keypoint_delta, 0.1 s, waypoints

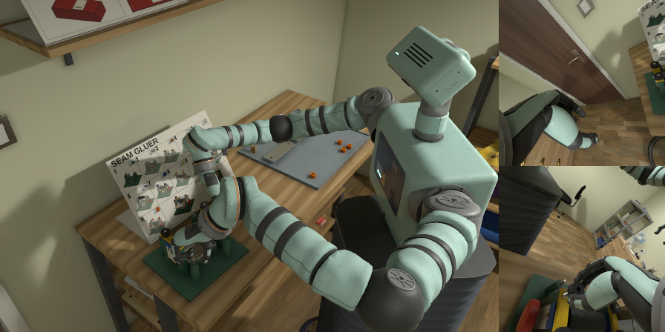R -97 813 857, 1 100 0, 37 0 -93, 19, tips 13 23 104, 20 54 105, 5 55 105. L -118 646 526, 0 100 0, 100 0 4, 21, tips 13 -16 104, 13 -62 105, 5 -37 62. Base. Camera 992, 0 61 79, 100 0 0

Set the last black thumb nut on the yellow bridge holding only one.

R500502501505499485494499512t501516495i499494498m500491496 L500500501506499499497500499t500500500i499499500m500500500 B500500500
